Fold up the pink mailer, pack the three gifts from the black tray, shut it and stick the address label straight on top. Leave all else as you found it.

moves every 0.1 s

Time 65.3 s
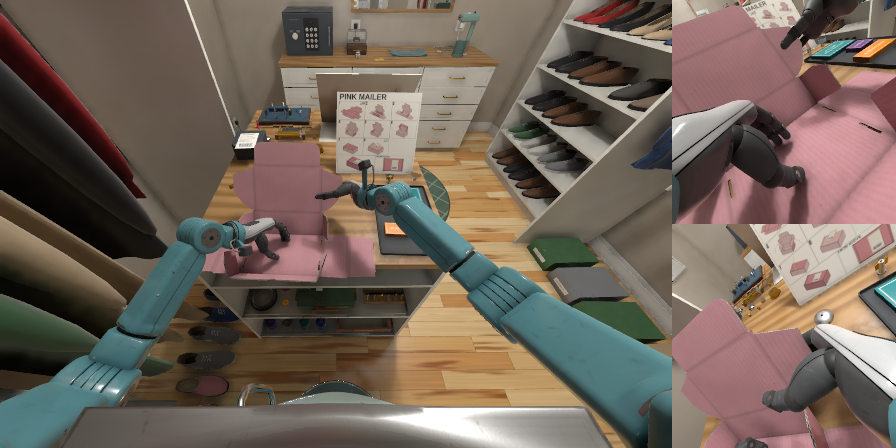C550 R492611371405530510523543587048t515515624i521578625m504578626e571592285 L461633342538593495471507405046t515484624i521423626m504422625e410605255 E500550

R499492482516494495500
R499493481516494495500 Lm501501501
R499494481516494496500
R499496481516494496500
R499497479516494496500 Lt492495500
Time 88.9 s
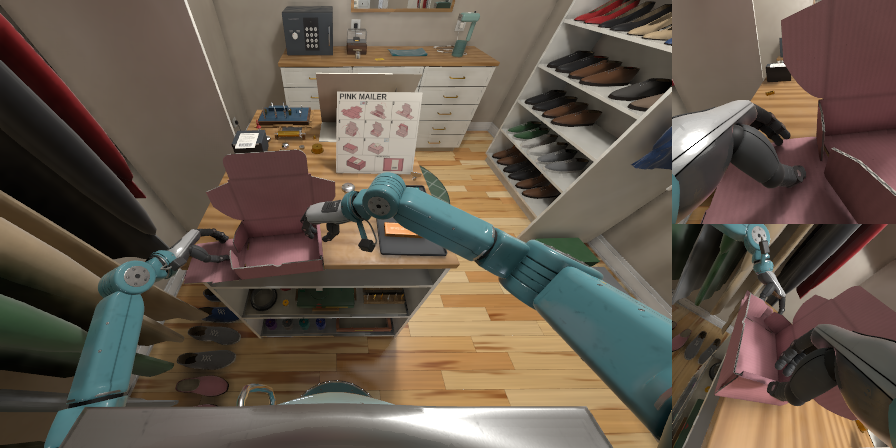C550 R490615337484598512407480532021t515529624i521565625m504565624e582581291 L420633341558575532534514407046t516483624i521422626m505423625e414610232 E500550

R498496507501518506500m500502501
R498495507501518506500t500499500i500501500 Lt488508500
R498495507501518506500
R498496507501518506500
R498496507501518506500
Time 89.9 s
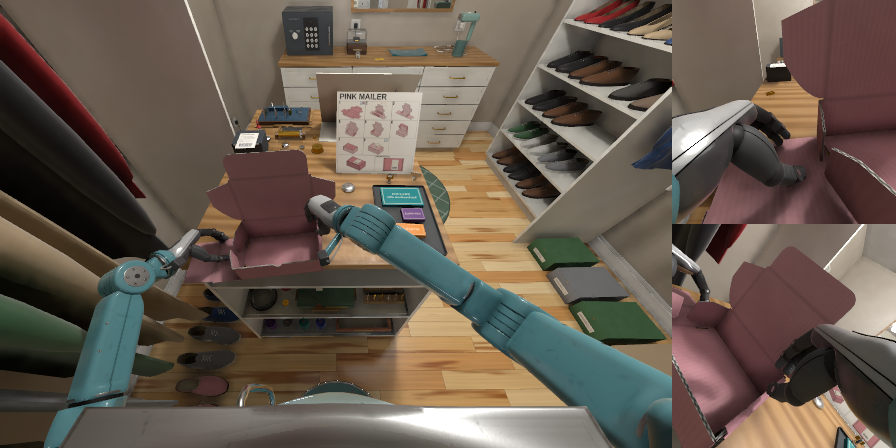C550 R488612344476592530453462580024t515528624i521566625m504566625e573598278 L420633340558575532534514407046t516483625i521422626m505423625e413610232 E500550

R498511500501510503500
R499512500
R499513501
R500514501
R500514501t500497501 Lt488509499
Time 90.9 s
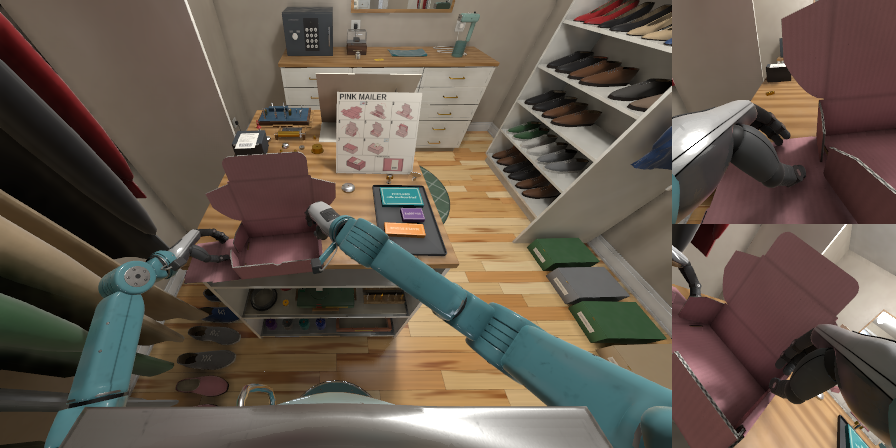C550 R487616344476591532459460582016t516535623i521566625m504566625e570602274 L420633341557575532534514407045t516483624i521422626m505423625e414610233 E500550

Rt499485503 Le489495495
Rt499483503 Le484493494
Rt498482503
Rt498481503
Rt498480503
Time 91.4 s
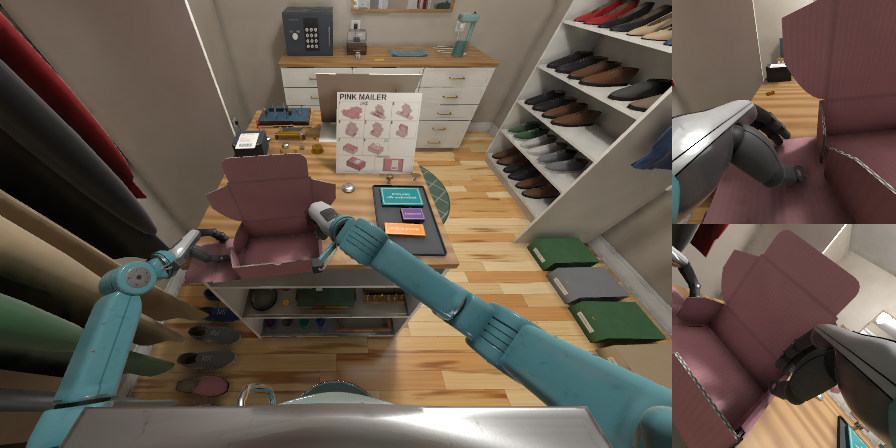C550 R487616344476591533459460582018t516533623i521566625m504566625e570602274 L420633341557575532534514407046t516483624i521422626m505423625e409608232 E500550

Rt498479503
Rt498478503
hold
Rt499477503
R501511500498500499500t499474502i500502500m500502500
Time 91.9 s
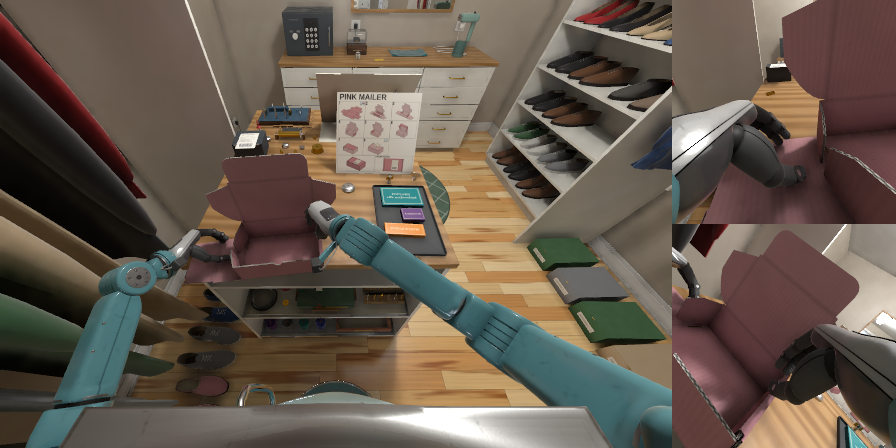C550 R487616344476591533459460582020t515531624i521566625m504566625e570602274 L420633341557575532534514407046t516484624i521422626m505423625e409608232 E500550

R505503495495497497500t499470501i500505500m500505500
R509493488492493495500t499468501 Lt488511499i500498499m500498500
R496488486490489494500t499471500 L499501497t487517498i500493499m500493500
R476489488488487494500t499487499 L497491493t487518498
R461494491488487493500t500513500 L494488483501499498500t490516498
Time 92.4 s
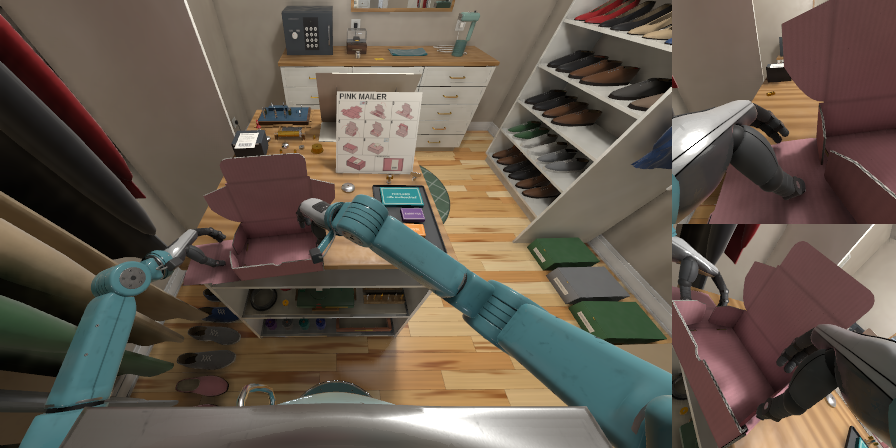C550 R484612338479597516445475580056t514500625i521571625m504571625e569596280 L420632339557576531534513407063t509495624i521417625m505417625e408607230 E500550

R457501494488487493500t501520500 L494490471502498494500t497506499
R466515498488487493500t501519500 L495494462503496490500t507494501
R478530501488487493500 L495498460504495486500t510490502
R489541503489488494500e482489508 L495501461505494484500t509491501
R495544503489488494500e487485510 L494504461505494484500
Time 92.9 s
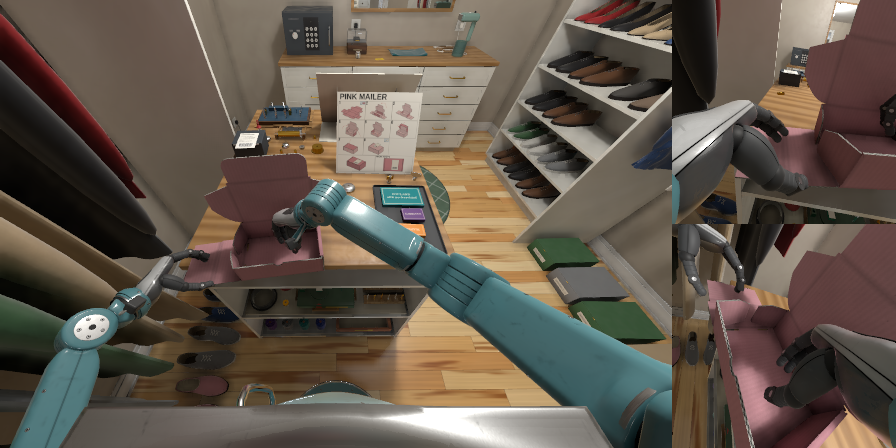C550 R469625336493599489425503566034t515522625i521571625m504571625e553588289 L417629319569559542545511411062t514493624i521416625m505416625e410605209 E500550

R498538503490489495500e488483512 L495507460504494484500t502497500
R499529502492492496500e488486509 L495509461504494484500
R500517501496496498500e493492505 L496516466504495484500e524497478
L496525473504495485500e519499488
L497529485504495486500e512503500
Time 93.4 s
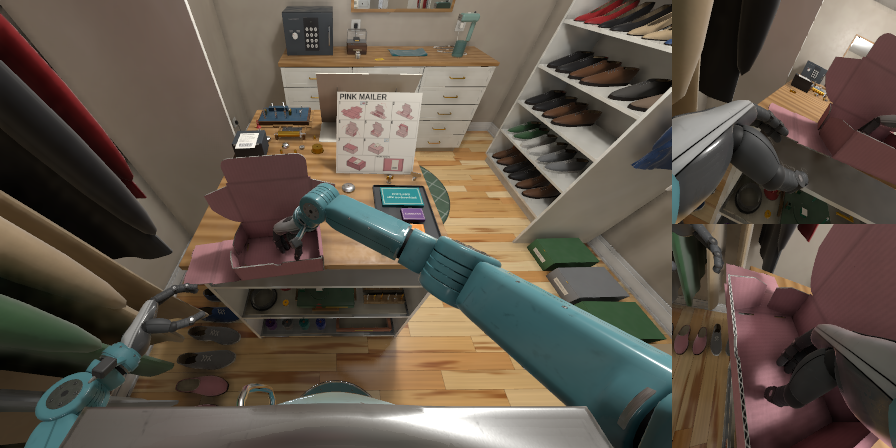C550 R469634337499598480419511557033t515522625i521571625m504569624e548581293 L415635302577537552555504416060t515491624i521416625m505416625e421602195 E500550

Rm500503502 L498529495504496488500e508507509
Rm500504503 L499519501502497492500e504506509
L500508501e501503504
Rm500505503 Le499500500
Rm500506503
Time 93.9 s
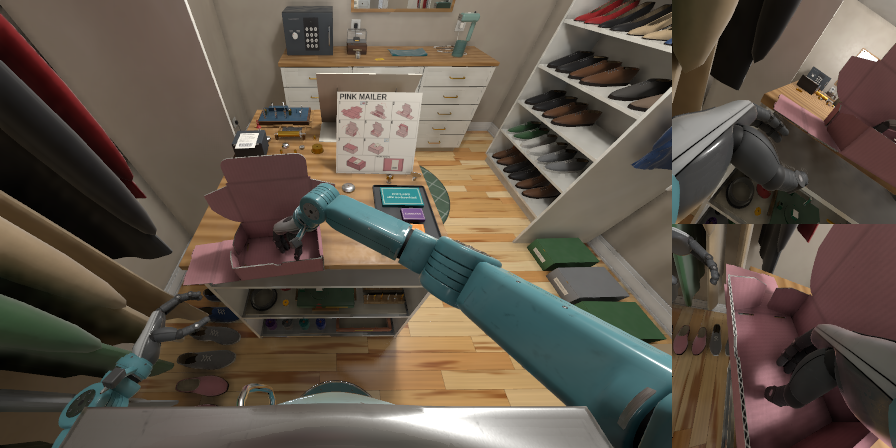C550 R469634337499598480419511557033t515522625i521571625m504569624e549581293 L414642301578526557559500419060t515491624i521416625m505416625e423604197 E500550

R502506499m500506503 L501500501
Rm500507503 L506500508e497500502
L513500516e493501505
R502506499m499508504 L517499521e494502508
L517498521500501501500e496503509
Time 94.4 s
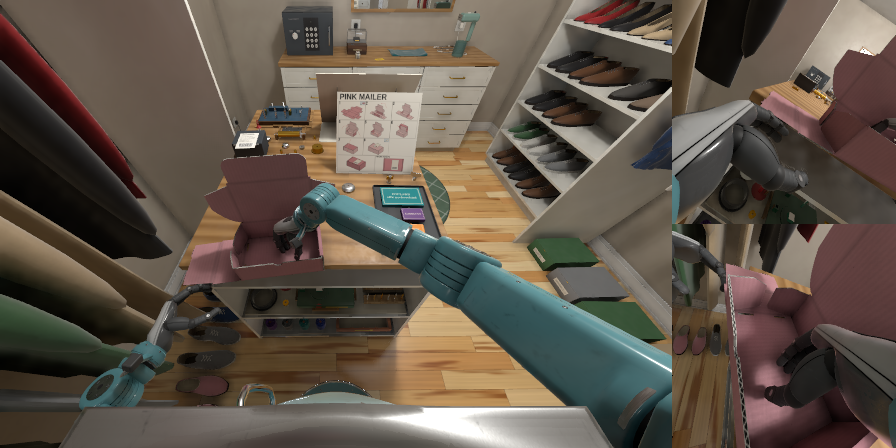C550 R469634337499598480419511557033t515522625i521571625m504569624e549581293 L420642308578526557559500419060t515491624i521416625m505416625e421605199 E500550

Rm499509504 L513490514497503505500e486497502
L507481507494506509500e466485493
Rm500510504 L506476503493509511500i500500501e448475494
Rm500511504 L507476503493512512500e441469502
L510479506493513513500e443467513
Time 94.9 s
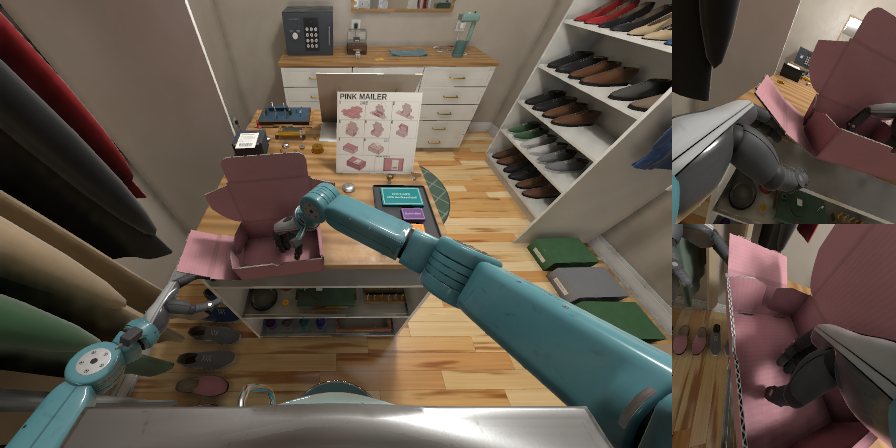C550 R469634337499598480419511557033t515522625i521571625m504569625e549581294 L424633311579546541546500411060t515491624i521415626m505416625e402596199 E500550

Rm500512504 L513482509494512513500i500501500e453472520
L513484510495512513500e468482522
Rm499512504 L512484510495512513500i501501500e480492523
Rm499513504 L512486511495512514500
L512488511496512514500
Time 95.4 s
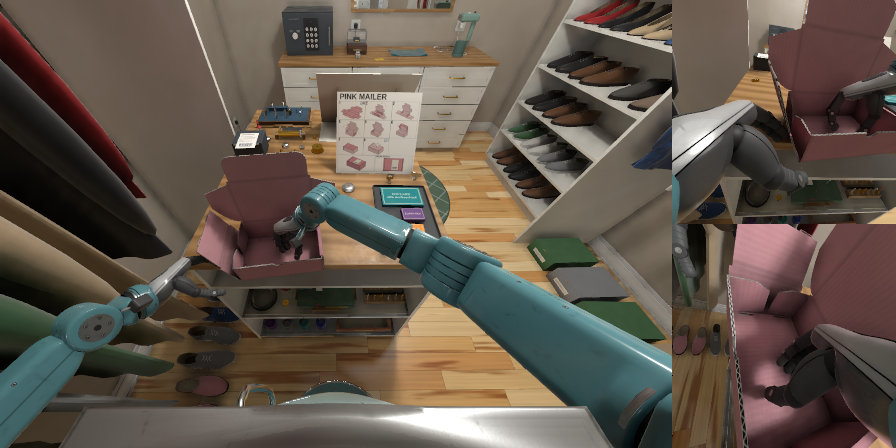C550 R469634337499598480419511557033t515522625i521571625m504569625e549581294 L431625314571568518525500403059t515491624i520417626m505416625e386587210 E500550

Rm499514504 L508493508498508509500
L503497504i501498500
Rm499515503 L501500501500501500500i501498500
hold
hold
Rm500515504
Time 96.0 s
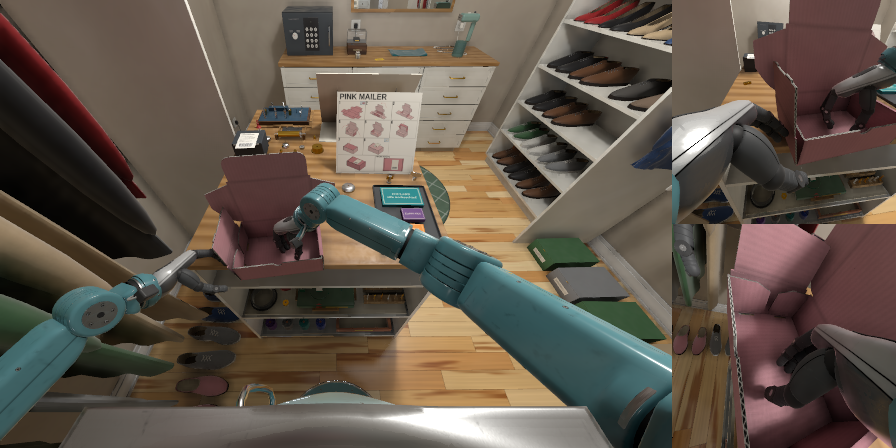C550 R469634337499598480419511557033t515522625i521571625m504570624e549581294 L432624315568572514520500402059t515491624i521416626m505416625e384587215 E500550

Li501498500e509509498
Rm500516504 Le521520496
Li501498500e528525496
Le531526498
Le533525500
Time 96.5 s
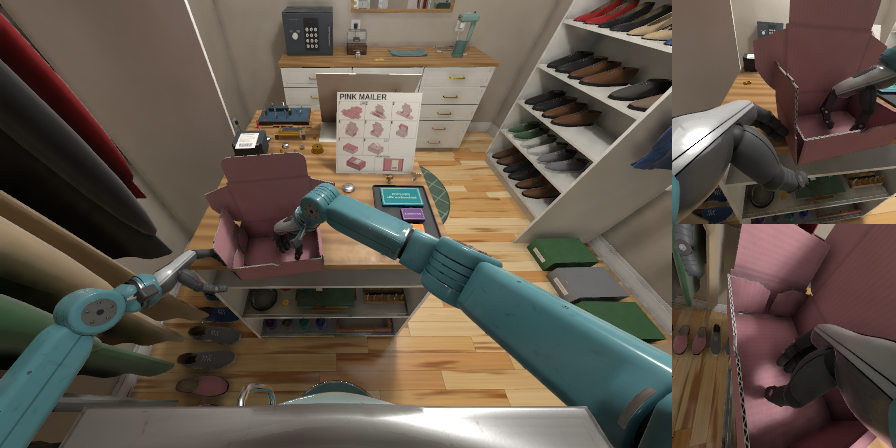C550 R469634337499598480419511557034t515522625i521571625m504570624e549581294 L432624315568572514520500402060t515491624i521415625m505416625e394596213 E500550

Rm499516505 Li501499500e534524502
Rm499517505 Le535522505
Le527516505
L501501502
hold
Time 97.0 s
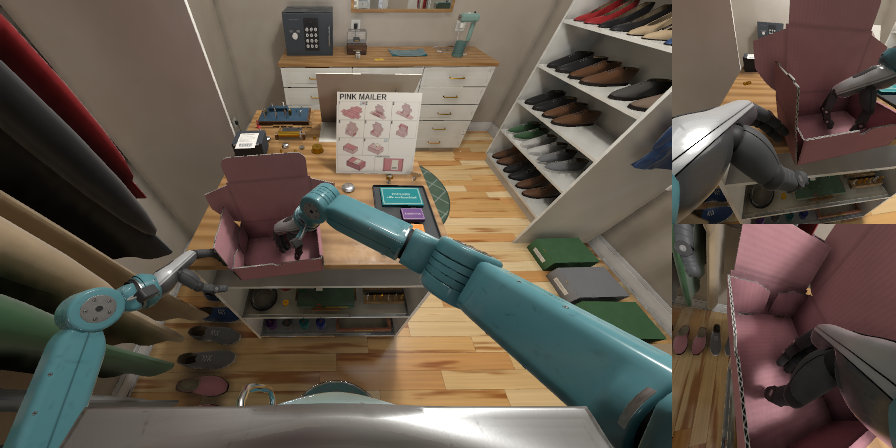C550 R469634337499598480419511557034t515522625i521571625m504571625e549581294 L432624316568572514520500402060t515491624i522415625m505416625e408605214 E500550

L500501501
Rm500518504
hold
L501496503499503503500i500500499
Rm499518504 L503488506498507508500
L502480508498509512500i500501500
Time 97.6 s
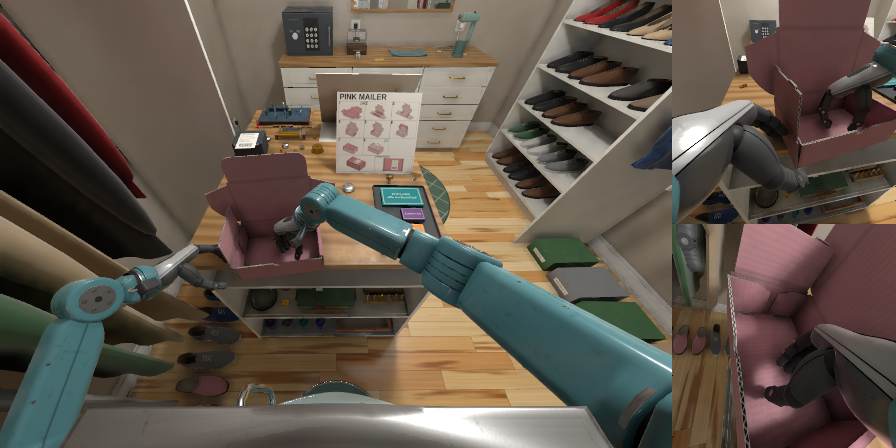C550 R469634337499598480419511557034t515522625i521571625m504570625e549581294 L433622316565575510516500401060t515491624i521415625m505416625e405605218 E500550

Rm499519504 L500476508499510513500
L502476507499511512500
L506479508499513512500
L508484508500514511500
L508490507501515509500
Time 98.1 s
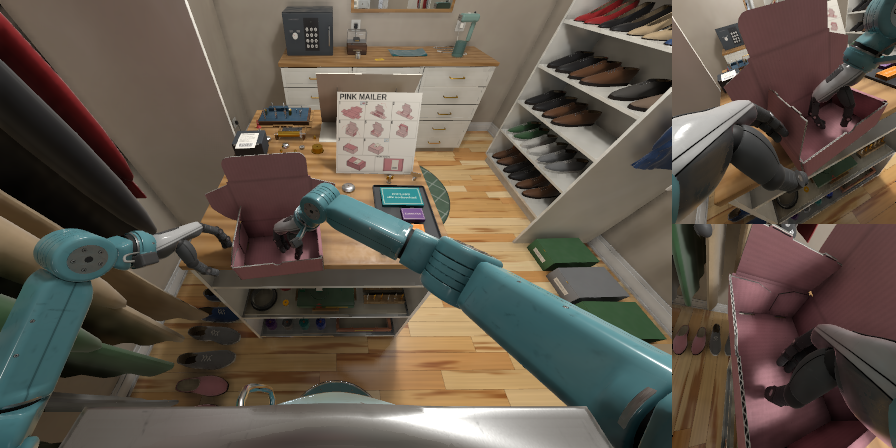C550 R469634337499598480419511557034t515522625i521571625m504571625e549581294 L434610320544589497492500400059t515491624i521417625m505416625e394599233 E500550

L507495506501516508500
L507499506501517507500
L508500507502517507500i501498500
L508501506502517507500
Rm500519504 L506502506503517507500i502497500
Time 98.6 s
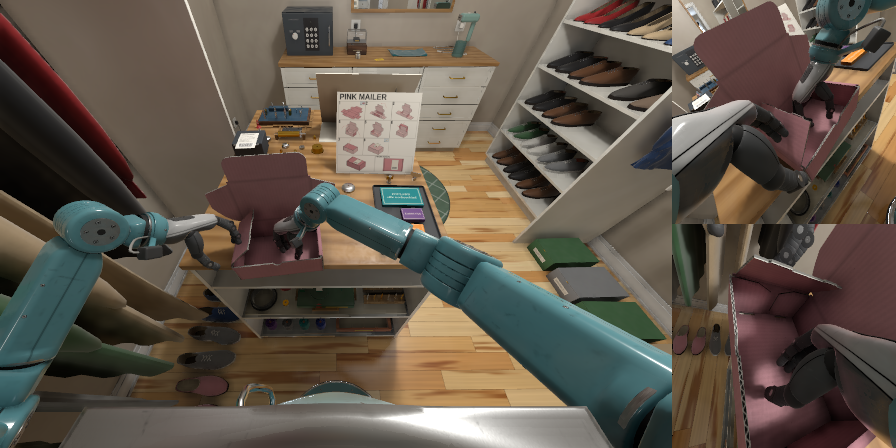C550 R469634337499598480419511557034t515522625i521571625m504571625e549581294 L437609322530595489466500406059t515491624i521417625m505416625e389594244 E500550

L505503507503518506500i502497501e501496517
L505504507503518506500i501496501
L505505507503517506500
Rm499519504 L504505507504517506500
L503505506504517505500
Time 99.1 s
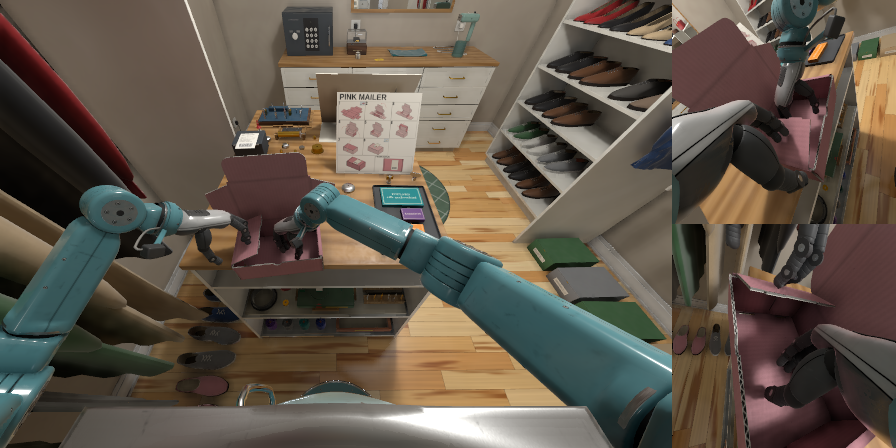C550 R469634337499598480419511557034t515522625i521571625m504571625e549581294 L439612325514598489435500424060t515491624i522415626m505416625e389591253 E500550

L503506506504518505500
L502507506505518504500
L502506506506517504500i500498499
L502506506506517504500
L503508505505517504500
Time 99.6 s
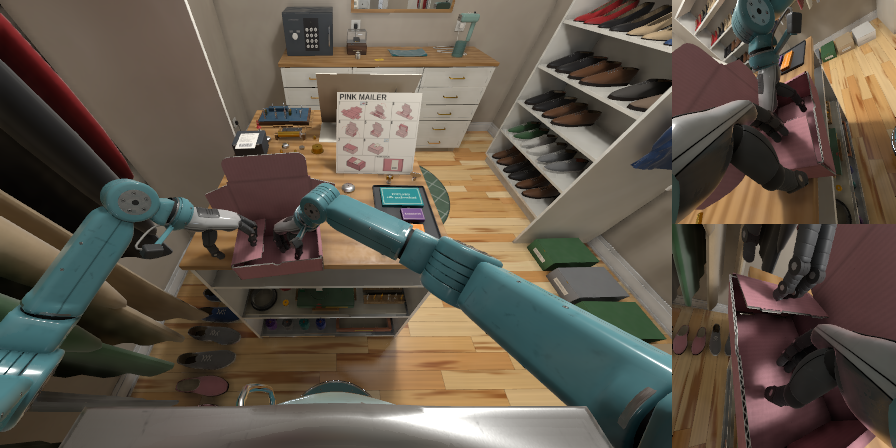C550 R469634337499598480419511557034t515522625i521571625m504571625e549581294 L440614328503600496414501449060t515491624i521415625m505416625e390590258 E500550

L502510504505517504500
L501511503506517503500i500499500
L501512502506516503500
L500515503506516502500i500502500
L498520503506515502500m499499501
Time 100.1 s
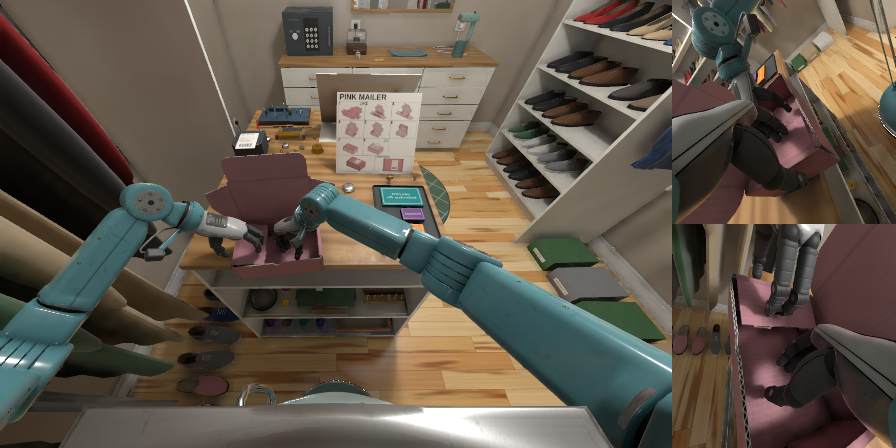C550 R469634337499598480419511557034t515522625i521571625m504572625e549581294 L441621330499600508403500478060t515491624i521414625m504417625e391589261 E500550

L498517503504511501500
L499509502502505501500m499498501
hold
hold
L500505502t500497500i500503500m501503500
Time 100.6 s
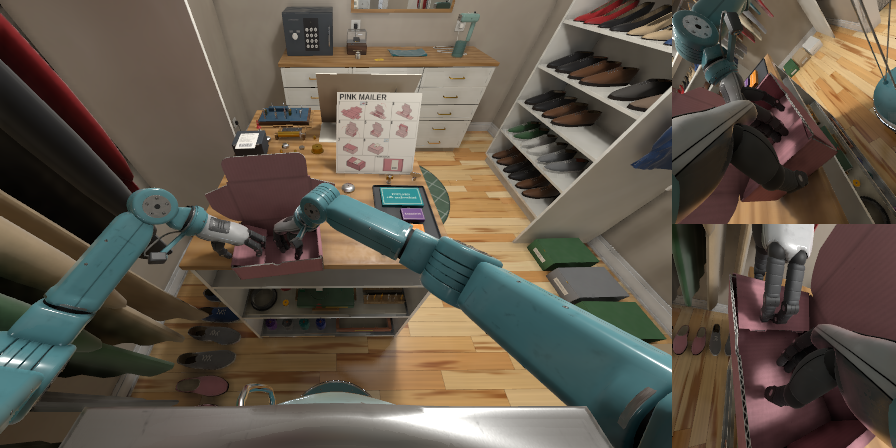C550 R469634337499598480419511557034t515522625i521571625m504572625e549581294 L440624330498599511401500485061t515491624i521415625m503415626e392590261 E500550

L501508503t500493500i500504500m501502499
L502508503t501484499i499510500m501506499
L502506502t500492500i499505500m500502500
L500505501t500495500i500504500m500503500
L498505501t500495500i500504500m500503500
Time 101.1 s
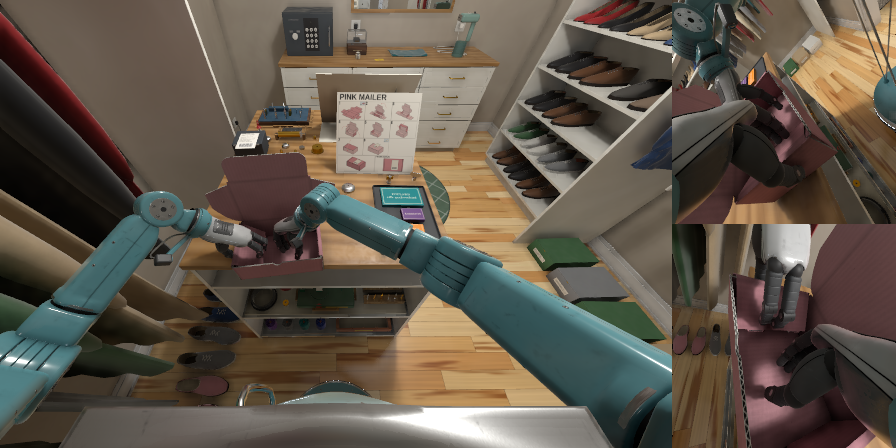C550 R469634337499598480419511557034t515522625i521571625m504572625e549581294 L441626331498599511401500485048t515483624i521421625m504419625e393591261 E500550

L497506501t500493499m500504500
L496507501t500493499i500505500
L496507501t500493499i500505500m500503500
Rm500518504 L496506501t501494499i500506499m500503499
L496504500t501493499i500506499m500504499
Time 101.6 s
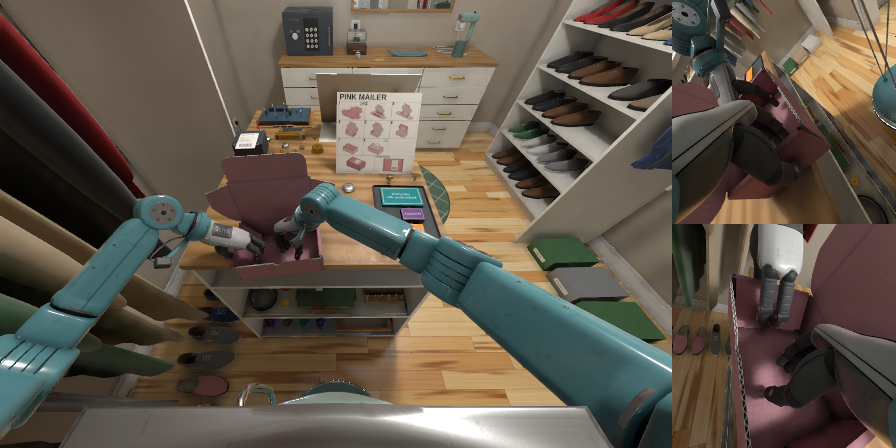C550 R469634337499598480419511557034t515522625i521571625m504572625e549581294 L439629331498599511401500485036t515477623i521426625m504425624e392591260 E500550

L496503500t501493499i500507499
L496501501500500498500t501493499i500507499m500503500
L495500501500500496500t501493499i499508499m500503500
L495500500501500495500t500492499i499508499m500503500
L496499500501500495500t500492499i499509499m500504500
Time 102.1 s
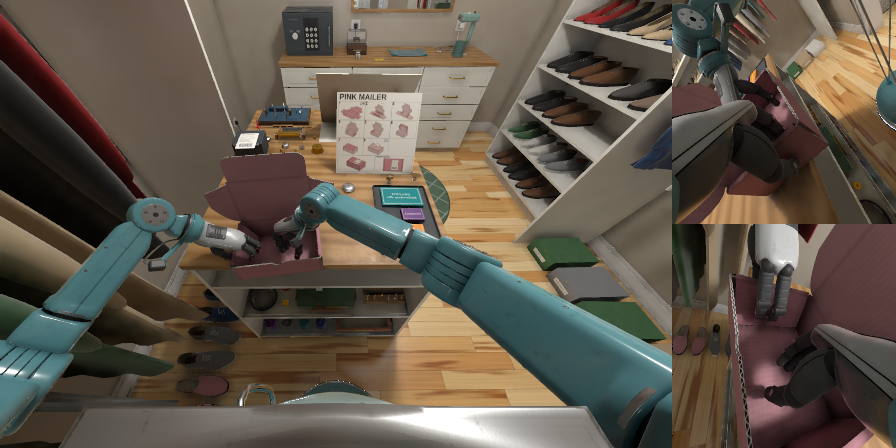C550 R469634337499598480419511557035t515522625i521571625m504573626e549581294 L438629330504599512401505485026t515471623i521431625m504429624e392591258 E500550

L496499500500500496500t501491498i500509498m500504500
L496499501500500496500t501489498i500510498m500505500
Rm499516504 L497499501501500495500t501488497i500510497m500505499
L498498501501500495500t501488497i500510498m500505499
L499498500501500496500t501487496i500512497m500505499
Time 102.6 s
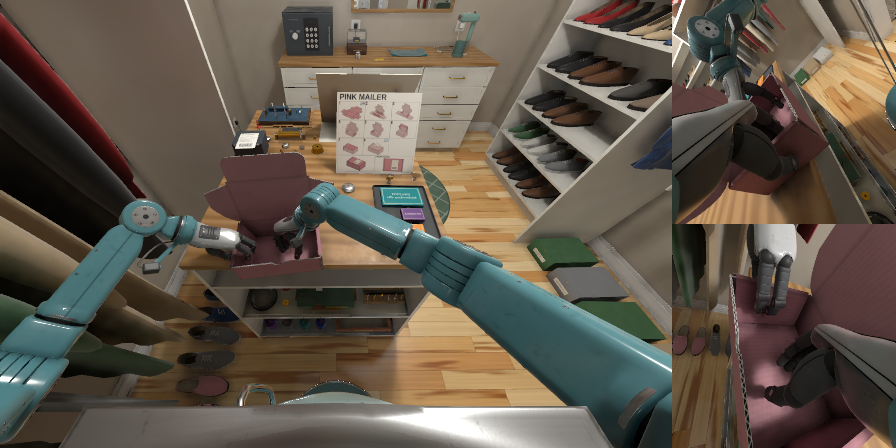C550 R469634337499598480419510557035t515522625i521571625m504573626e549581294 L437628330512598513402514485018t515467623i521435625m504434624e391592256 E500550

Rm499515504 L499498500501500496500t502485495i500513497m500506499
L499498501500500496500t502483494i499513496
Rm499514504 L500498501500500497500t502481493i499513496m500506498
L500497501500500498500t502480493i499514496m500506498
Rm499514503 L500497500500500498500t502478492i500514495
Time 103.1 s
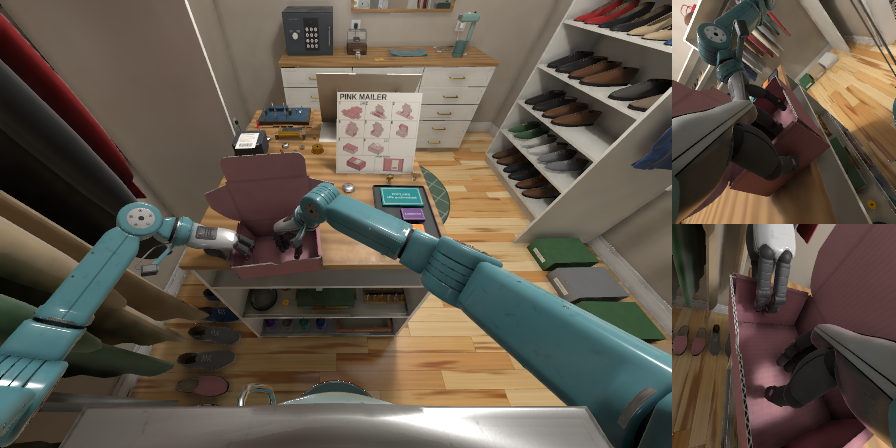C550 R469634337499598480419510557035t515522625i521571625m504573626e549581294 L437628330517598513403519485016t515467623i521437625m504436625e391592255 E500550

Rm499514503 L500497500501500497500t503477492i500515495m500507498
Rm499513503 L500497500501500497500t503475490i499516494m500508497
L500497501
Lt503474489i499517493
Lt504473489i499518493m500509496
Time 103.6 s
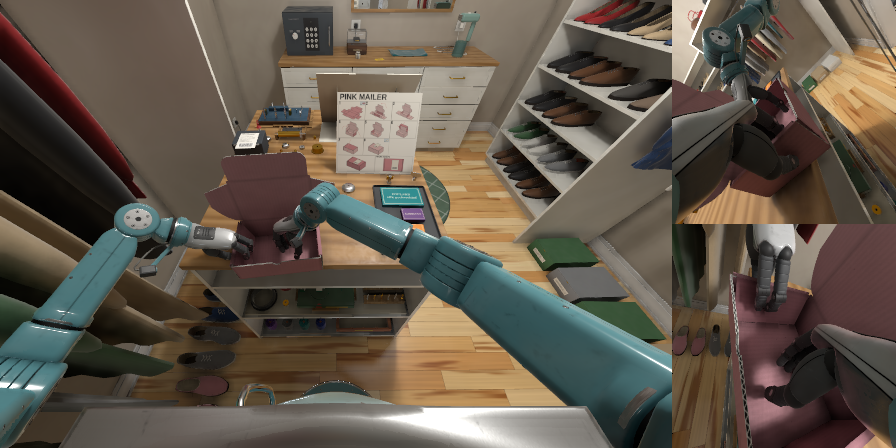C550 R469634337499598480419510557035t515522625i521571625m504572626e549581294 L437628330520597514404522485015t515467624i521438625m504437625e391592254 E500550

Lt504472488
Rm499513503
Rm499512503 Lt504470487i500519493m501509496
L500498501500500499500t505469486i500519492
L500498501500500498500
